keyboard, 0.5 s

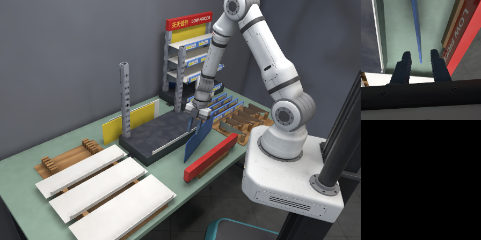R 122 775 1045, -13 96 -25, 88 0 -48, 30. Base. Camera 937, 5 57 82, 100 -8 0

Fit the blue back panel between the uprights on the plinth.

> d29 w60
